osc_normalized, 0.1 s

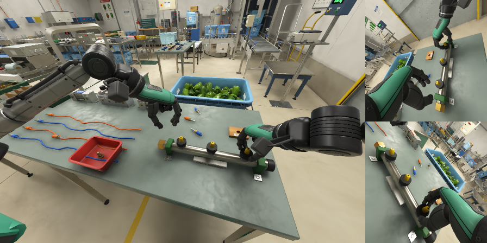R 455 -103 82, 0 -1 -100, 89 47 0, 28, tips 16 26 124, 24 69 125, 6 68 125, -10 43 56, -22 41 51. L 446 158 172, 0 0 -100, -63 77 0, 28, tips 15 -25 124, 24 -68 125, 6 -68 125, -10 -40 66, -21 -39 60. Base. Head 15 29. Camera 182 23 425, 72 23 -65, 25 -97 -6

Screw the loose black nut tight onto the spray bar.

[0.003, 0.000, 0.003, 0.004, -0.003, -0.171, 0.73, 0.000, 0.000, 0.000, 0.000, 0.000, 0.000, 0.001, 0.008, 0.007, 0.000, 0.000, 0.000, 0.000, 0.000, 0.000, 0.000, 0.000, 0.000, 0.000, 0.000, 0.000, 0.42, 0.000, 0.000, 0.000, 0.000, 0.000, 0.000, 0.000, 0.000, 0.000, 0.000, 0.000, 0.000, 0.000, 0.000, 0.000, 0.000, 0.000, 0.000, 0.000, 0.000]
